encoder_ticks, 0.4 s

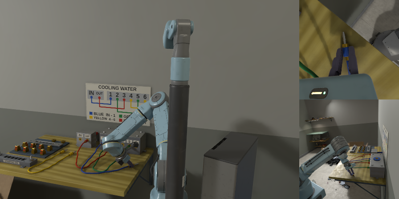R joints -123 -57 -122 123 -118 104 -47, 426 -227 18, -22 -59 -77, -94 35 0, 15. Torso joints 539. Base. Camera -356 754 636, 55 -81 -20, -82 -57 2
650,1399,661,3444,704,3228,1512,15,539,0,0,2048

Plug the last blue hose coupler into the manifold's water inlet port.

650,1470,706,3398,749,3220,1427,0,539,0,0,2048
